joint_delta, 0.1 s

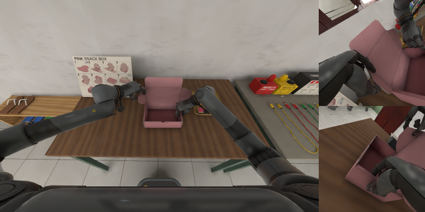R joints 21 37 -26 101 73 -78 -54, 518 -139 834, 2 1 -100, 4 100 1, 0, tips 16 39 124, 25 59 123, 6 45 60, -14 43 56. L joints 30 70 -52 123 30 -24 32, 566 113 972, 38 -22 -90, -61 67 -42, 19, tips 16 -21 124, 26 -69 125, 6 -44 74, -13 -40 66. Torso joints 677. Base. Head 0 52. Camera 120 1 1426, 63 0 -78, 0 -100 0

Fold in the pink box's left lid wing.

R503491489470500505487500t502516494i499490497m500499503r500500500 L401396577507323394590492t501494499i500503499m500500497r500500497 T499
